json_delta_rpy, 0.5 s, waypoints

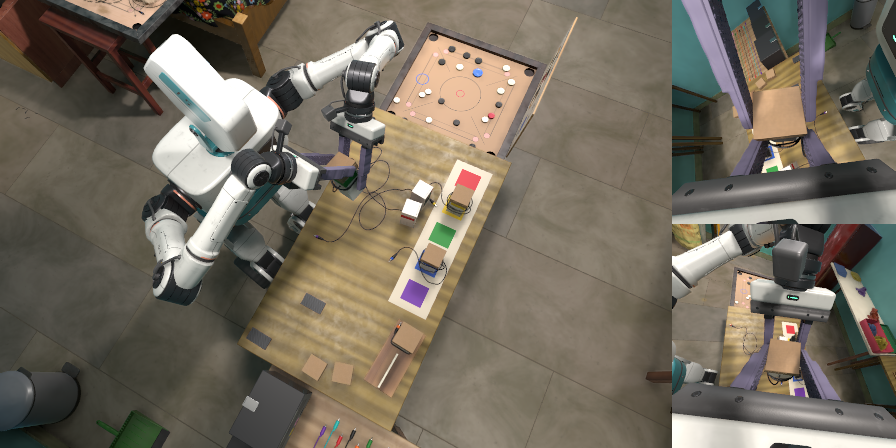R 374 109 459, 24 66 -71, 95 -2 30, 57. L 397 123 387, 26 -49 -83, -95 0 -30, 52. Base. Camera 719 -214 1416, -26 20 -95, 77 64 -7

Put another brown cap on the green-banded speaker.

{"right": {"position": {"x": -0.1, "y": 0.0, "z": 1.6}, "rotation": {"roll": -0.4, "pitch": -0.3, "yaw": 0.0}, "grip": 0.63}, "left": {"position": {"x": -1.2, "y": -0.3, "z": 3.1}, "rotation": {"roll": -0.5, "pitch": 0.1, "yaw": -0.1}, "grip": 0.33}, "base": {"forward": 0.0, "left": 0.1, "turn_left": 0.0}}
